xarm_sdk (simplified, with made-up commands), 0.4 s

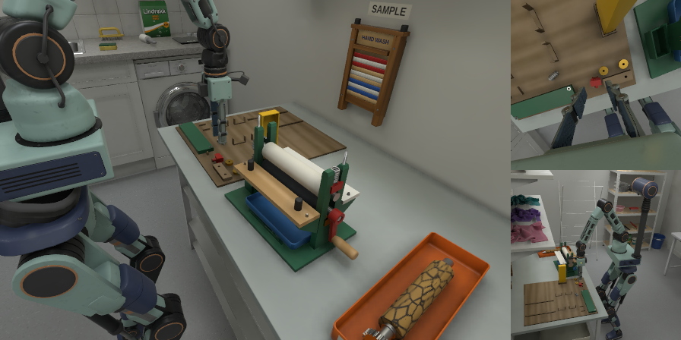R 414 116 117, 0 0 -100, -7 -100 0, 46. Base. Camera 121 -639 519, 41 72 -56, 88 -48 1
arm.set_servo_cartesian([413.7, 115.7, 116.5, -179.8, 0.2, -4.2])
arm.set_gripper_position(282)
base.move(0.0, 0.0, 0.0)

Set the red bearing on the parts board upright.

arm.set_servo_cartesian([411.9, 121.4, 71.0, -179.6, 0.2, -6.1])
base.move(-0.1, 0.0, 0.0)
